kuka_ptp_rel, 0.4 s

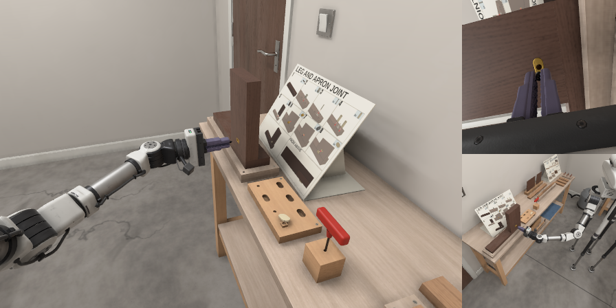R joints -71 47 62 68 53 41 -5, 901 279 90, 91 -42 0, 0 0 -100, 7. Torso joints 649. Base. Camera 410 -303 507, 57 64 -52, 74 -67 -2

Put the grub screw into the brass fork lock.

PTP_REL {A1 0.02, A2 -0.12, A3 0.03, A4 0.06, A5 0.05, A6 -0.08, A7 0.05}
GRIP(0.0)
